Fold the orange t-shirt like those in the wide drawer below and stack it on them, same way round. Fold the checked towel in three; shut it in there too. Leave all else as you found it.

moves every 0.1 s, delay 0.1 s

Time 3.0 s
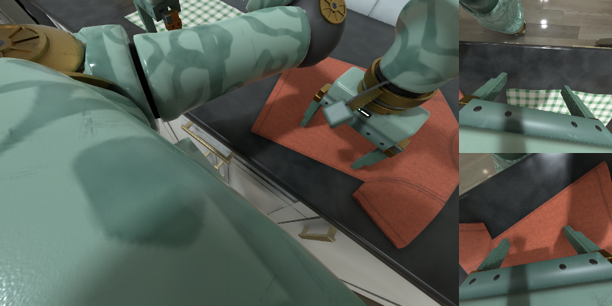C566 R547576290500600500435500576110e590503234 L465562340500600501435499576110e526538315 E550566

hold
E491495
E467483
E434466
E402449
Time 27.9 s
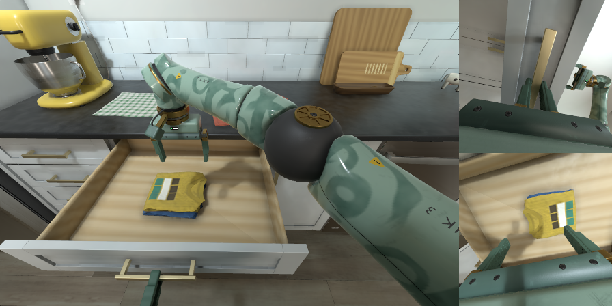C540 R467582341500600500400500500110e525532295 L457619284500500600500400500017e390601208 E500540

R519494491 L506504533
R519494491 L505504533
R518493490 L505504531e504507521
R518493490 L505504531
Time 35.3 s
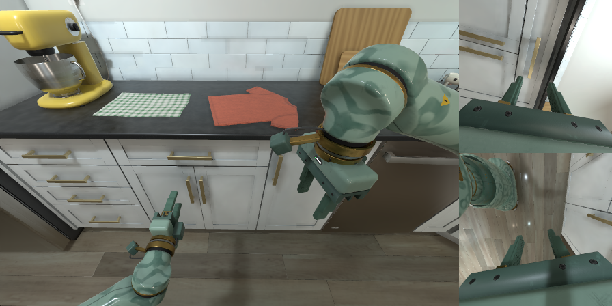C540 R538573300500600500481500598049e606540288 L457615333502502600498400502050e396606238 E500540

L512489505503506494500
L517484506504509492500
L522479507505512491500
L527475507505515489500
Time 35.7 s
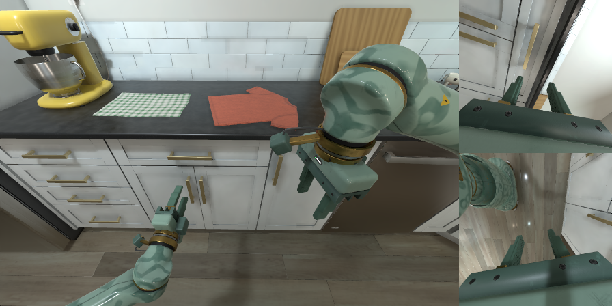C540 R538573300500600500481500598049e606540288 L464608336515495599487401497050e396605242 E500540

L532471506504518488500
L536468503504521487500
L539466499504524487500
L541464494503527488500
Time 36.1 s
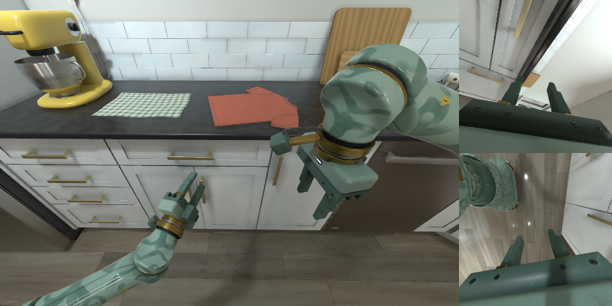C540 R538573300500600500481500598049e606540288 L480595338542484589467406499050e395603250 E500540

L543464489501530490500
L543467483499531493500
L541470477496533496500e496483526
L538476472494533500500e495480527
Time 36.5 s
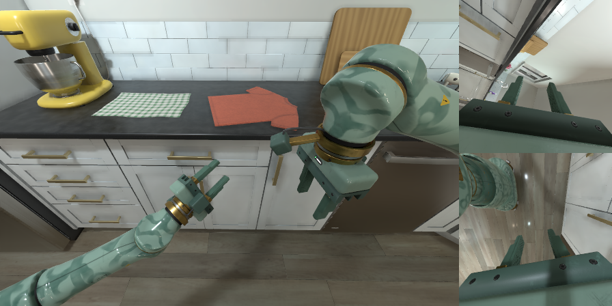C540 R538573300500600500481500598049e606540288 L498581331576478562459410518050e395597260 E500540

L533482469492533505500e497480526
L527489466490532509500e498479524
L520497466487529514500e498477523
L512502466486526519500e498475523
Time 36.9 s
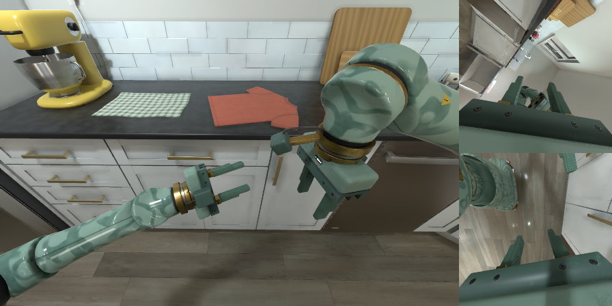C540 R538573300500600500481500598049e606540288 L510576317597496523486412546050e393587271 E500540

L502509470485521524500e498474522
L493513475484516527500e498472520
L485515481484510530500e498471519
L477515486484505532500e498470517
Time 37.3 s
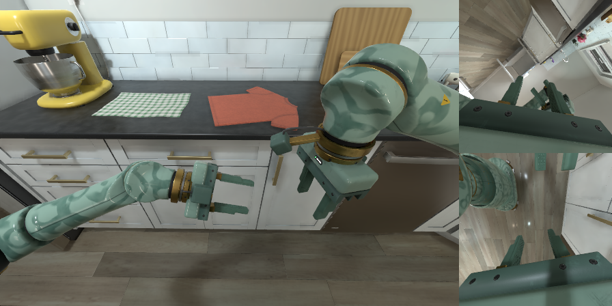C540 R538573300500600500481500598049e606540288 L508581306593537495531430564050e392575279 E500540

L470514492485499533500e498470515
L464510497486494534500e498469514
L461506500487489533500e499470512
L459501502489485531500e499471509
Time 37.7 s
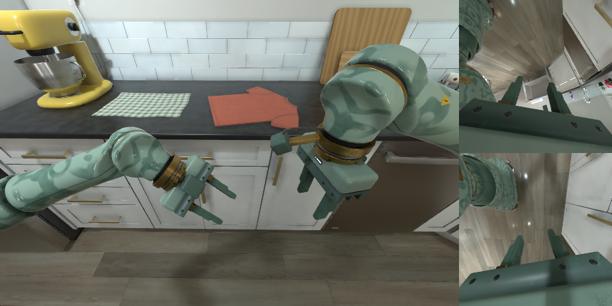C540 R538573299500600500481500598049e606540288 L493586305566575490550466580050e391563285 E500540

L458497503491482529500e499472507
L460492503493480527500e500473507
L462489502495479524500e500474505
L465487501496478522500e500477504
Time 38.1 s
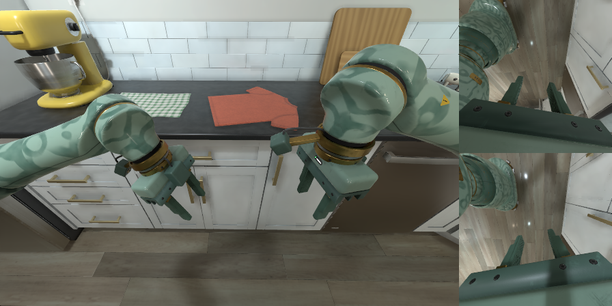C540 R538573300500600500481500598049e606540288 L475583306534594495532493595050e390551287 E500540

L467485500497478519500e499478502
L472485499498479516500e499480501
L476485498498481514500e500483501
L481487497499484511500e501486501
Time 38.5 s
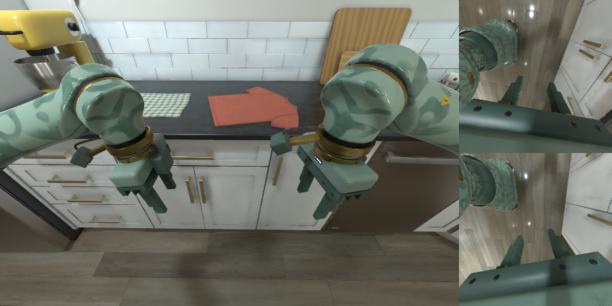C540 R538573300500600500481500598049e606540288 L463577306511599499501501600050e390543288 E500540

L484489497500486509500e500488500
L488491497500489507500e500491500
L492493497500492505500
L496496498500496503500
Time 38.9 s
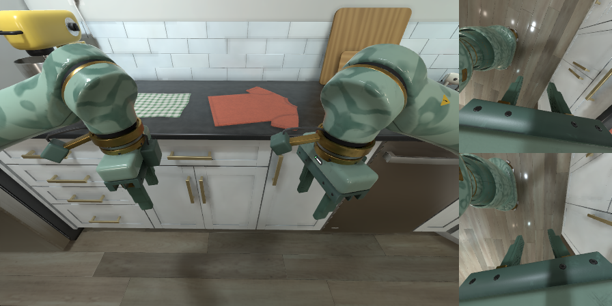C540 R538573300500600500481500598049e606540288 L457573305501600500483500598050e390539287 E500540

hold
L500499499500500500500
hold
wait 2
R500495499e501488497 L500495500e500496499
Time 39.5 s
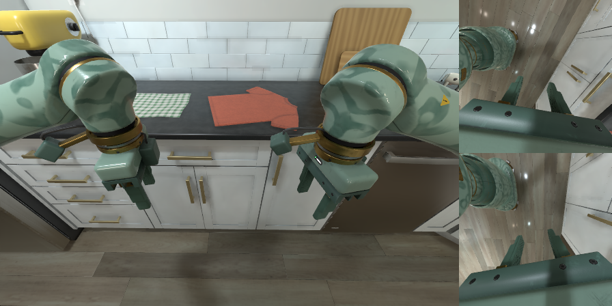C540 R538573300500600500481500598049e606540288 L457573305500600500482500598050e390538287 E500540

R500487499e503472493 L500487499e500486496
R500478498501500500500e503463490 L500479498501500500500e500478494
R500475498e502463489 L500475498e501476493
R500476499e501465490 L500476499e501475493
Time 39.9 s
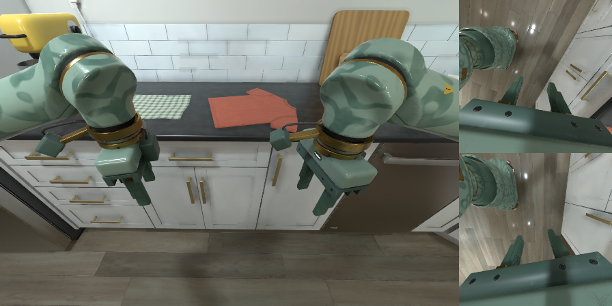C540 R538571302500600501481499598049e607531287 L457571307500600501482499598050e390535288 E500540

R500480500e501471491 L500480499e501478493
R500481500e500473491 L500481500e501479494
R500481500e500472492 L500481500e501478494
R500482500e500474493 L500483500e501479494
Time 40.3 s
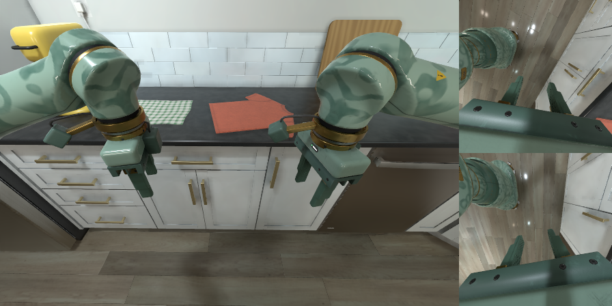C540 R538571306500600501481499598049e607527287 L457571311500600501482499598050e391534289 E500540

R500488501e500478493 L500489501e501484495
R500496501e500487496 L500496501499500500500e500492497
Re500497499 L500500500
R500500500499500500500
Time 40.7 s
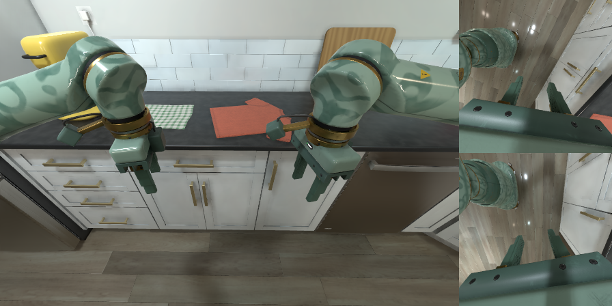C540 R538573309500600501481499598049e607527288 L457574315500600500482500598050e391536291 E500540

hold
hold
R500499499
B501500500
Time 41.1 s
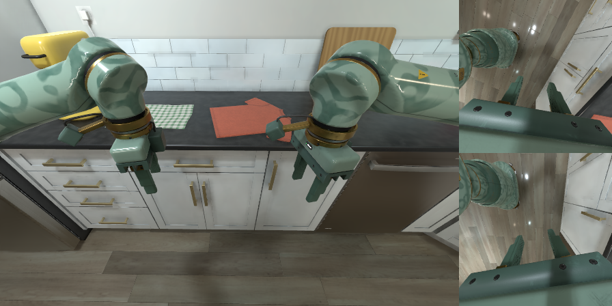C540 R538573309500600500481500598049e606527288 L457573314500600500482500598050e391536290 E500540

B503499500
B505498500
B506498500
B508498500
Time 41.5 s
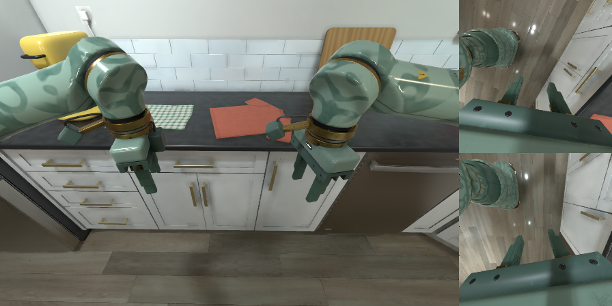C540 R538573309500600500481500598049e607527289 L457573314500600500482500598050e391536291 E500540

B510498500
B511497500
B512496500
B514496500
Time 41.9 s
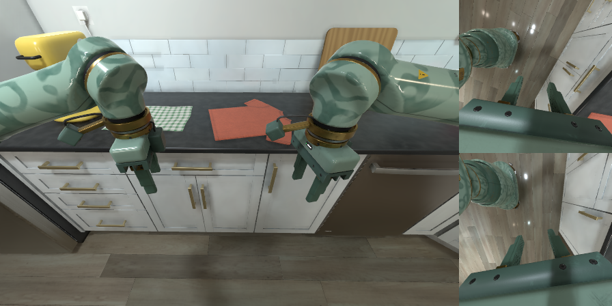C540 R538573309500600500481500598049e607527289 L457573314500600500482500598050e391536291 E500540

B516496500
B517495500
B518495500
B520494500
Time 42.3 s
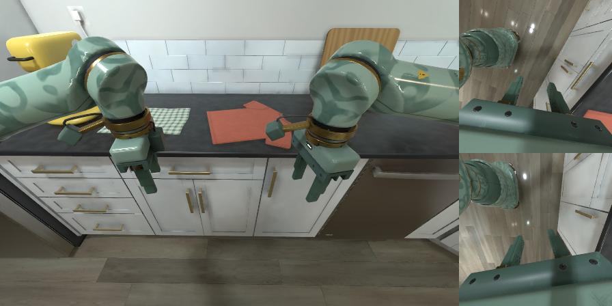C540 R538573309500600500481500598049e607527289 L457573314500600500482500598050e392536291 E500540

B521494500
B522494500
B522494500
B523493500
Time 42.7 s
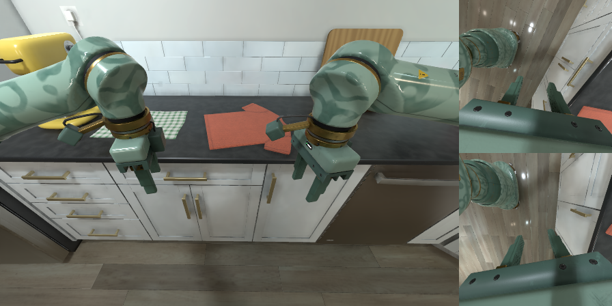C540 R538573309500600500481500598049e607527289 L457573314500600500482500598050e391536291 E500540

B524493500
B525493500
B526493500
B526493500
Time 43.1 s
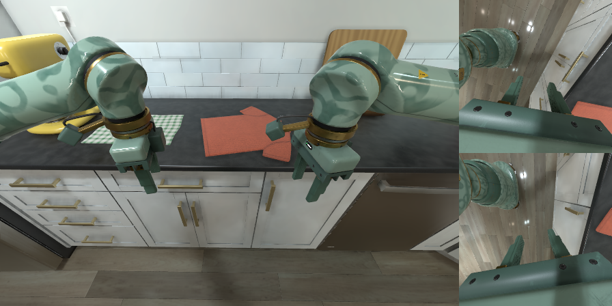C540 R538573309500600500481500598049e607527290 L457573314500600500482500598050e391536292 E500540

B527493500
B527492500
B526492500
B527492500
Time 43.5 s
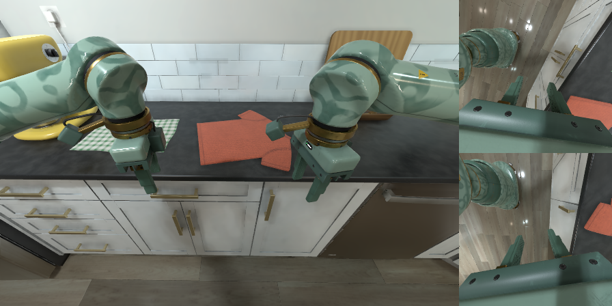C540 R538573309500600500481500598049e606527288 L457573314500600500482500598050e391536290 E500540

B527493500
B526493500
B526493499
B526493500
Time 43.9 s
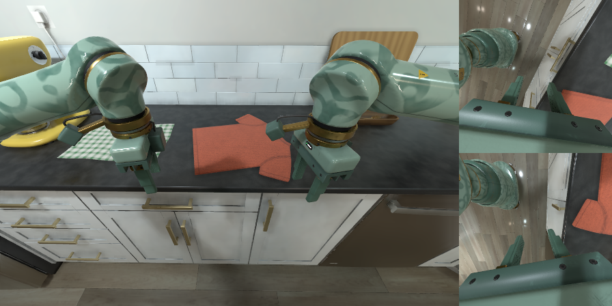C540 R538573309500600500481500598049e607527289 L457573314500600500482500598050e392536292 E500540

B525493500
B524493500
B524493500
B523493500
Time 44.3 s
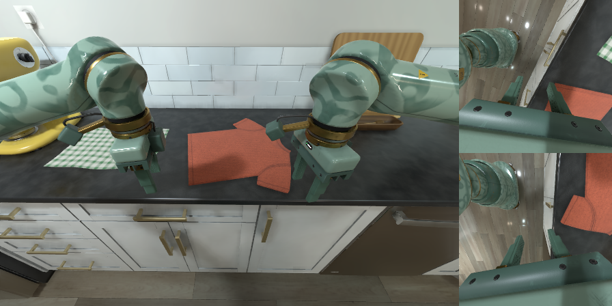C540 R538573309500600500481500598049e607527289 L457573314500600500482500598050e391536292 E500540

B522494500
B521494500
B520494500
B519495500
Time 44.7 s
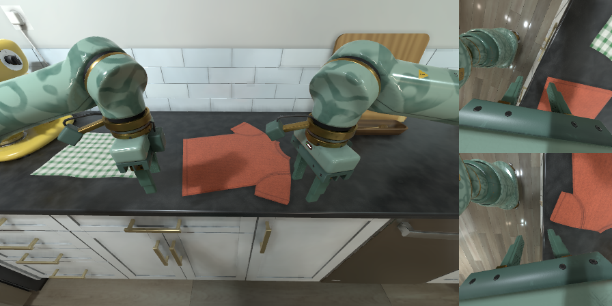C540 R538573309500600500481500598049e607527289 L457573314500600500482500598050e392536291 E500540

B517495500
B516495500
B514496500
B513497500
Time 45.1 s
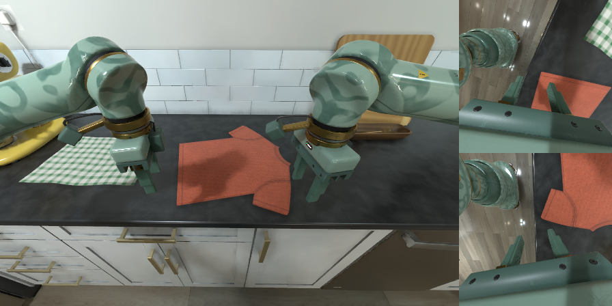C540 R538573309500600500481500598049e607527289 L457573314500600500482500598050e391536291 E500540

B512497500
B510497500
B508497500
B507498500
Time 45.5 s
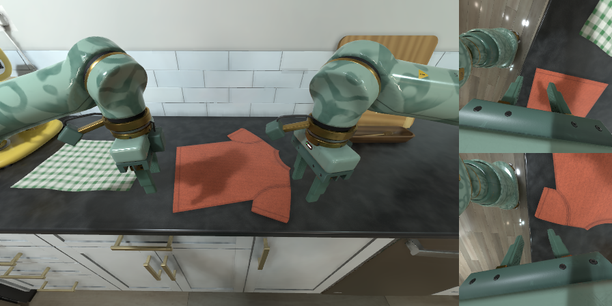C540 R538573309500600500481500598049e607527288 L457573314500600500482500598050e391536290 E500540

B505499500
B503499500
hold
hold
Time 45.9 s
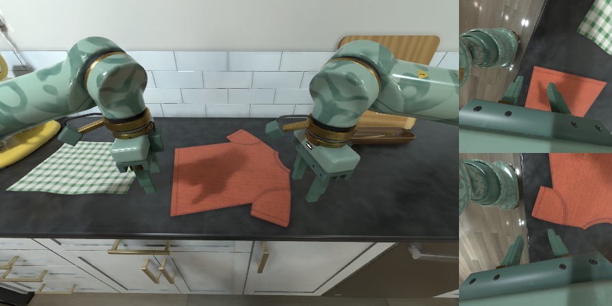C540 R538573309500600500481500598049e607527288 L457573314500600500482500598050e391536290 E500540

hold
hold
hold
hold
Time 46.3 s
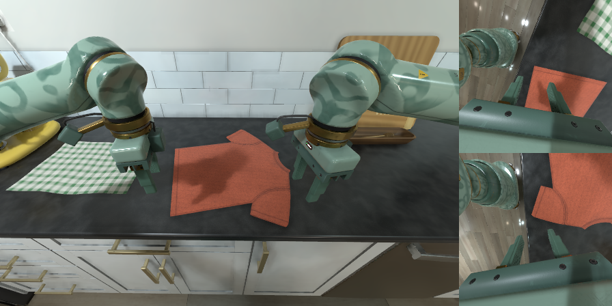C540 R538573309500600500481500598049e606527288 L457573314500600500482500598050e391536290 E500540

E500503
E500518
E500535
E500542
E500532
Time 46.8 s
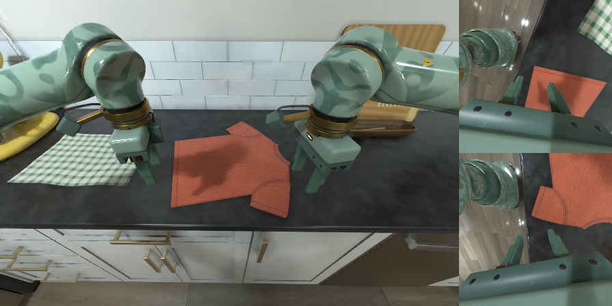C547 R538571310500600500481500598049e606525289 L457571315500600500482500598050e391533292 E500547

hold
hold
hold
hold
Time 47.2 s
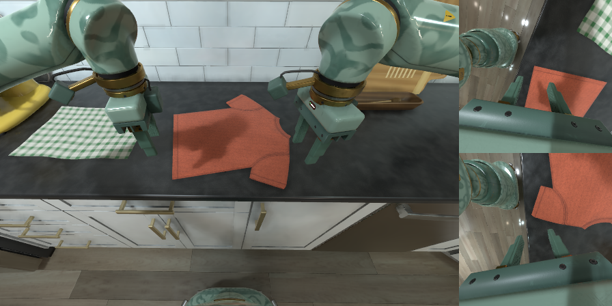C550 R538570311500600500481500598049e606524290 L457570316500600500482500598050e391532292 E500550

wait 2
R498503500501507501500 L501503500501505501500
R497507500502515502500 L502507500502511502497
R497508500503517502500 L502508500502513503500
R497507500503517502497 L502507500502513503500
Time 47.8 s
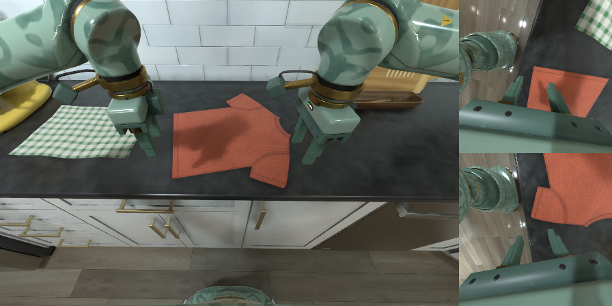C550 R537572311499600502496498600049e607526290 L457572316498600502492498600047e392532293 E500550

R496507500503517502500 L502507500502512502500
R496508500503517502500 L502508500501512502500
R497508500503517503500 L502508501501513502500
R497507500503516503500 L502507501502513503497
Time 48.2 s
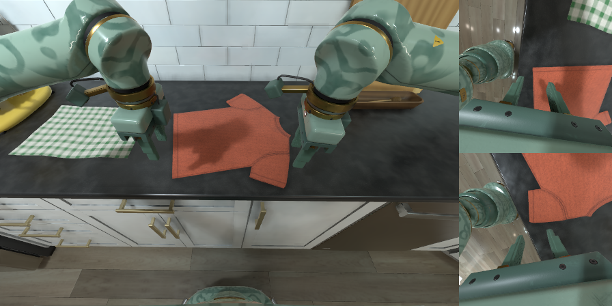C550 R535575311497600507522494597046e607531291 L458575317495600504512496599047e393532294 E500550

R497507500503516502500 L502507500502512503500
R497508500503517502500 L502508500502512502500
R497508500502517502497 L502508500502512502500
R497507500502517502500 L502508500502512503500
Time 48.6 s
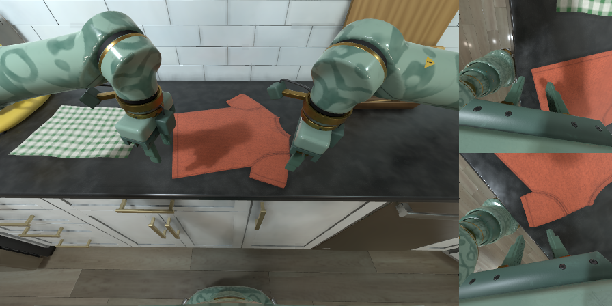C550 R534579312496599512547491588046e607534291 L459579317492599509531494595044e394532295 E500550

R497507500503516502500 L503507500502512503500
R497507500503516502500 L503507500502513502500
R497508500503517502500 L502507501502513502500
R497508500503517502500 L501507501502512502497
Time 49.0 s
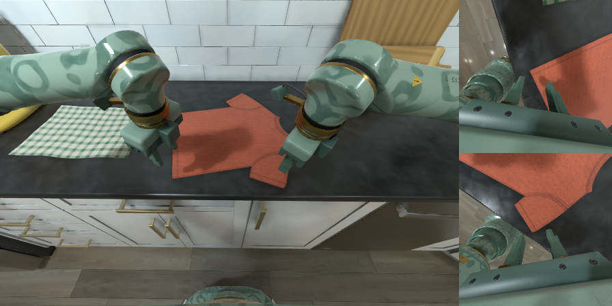C550 R533582312496598517568490572043e606538292 L460583318490599514549493587044e395532295 E500550

R497507500503517502497 L502507501502512502500
R497507500503517503500 L503508500502512503500
R498508500503516503500 L503508500502512503500
R498508500503516502500 L503507501502513502500
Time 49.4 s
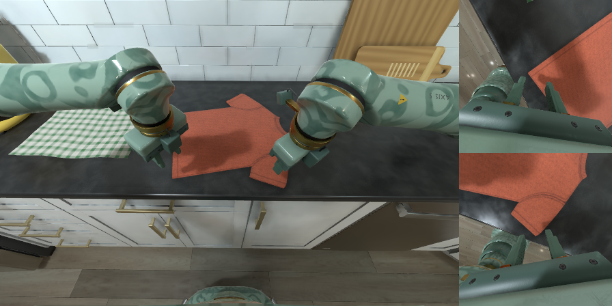C550 R532586312498597522585490551040e604541293 L461586318489598518565493576041e396532296 E500550

R497507500502517502500 L502507501501513502500
R497507500502517502500 L502508500501512503497
R498507500503517502500 L503507500502512502500
R498508500503517502497 L503507501502513502500
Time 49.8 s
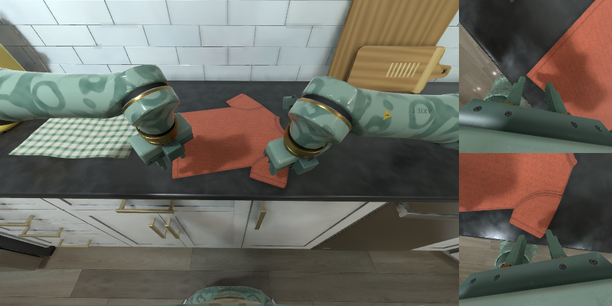C550 R530590313501597526596492527040e602544295 L462590319489597523578495562038e397533296 E500550

R498508499503516502500e493500504 L502507501502512503500
R497507500503516502500e493495505 L502508500502512503500
R498507500503517502500e493494505 L503507500502512502500
R498507500502517502500e492495505 L503507500502512502500
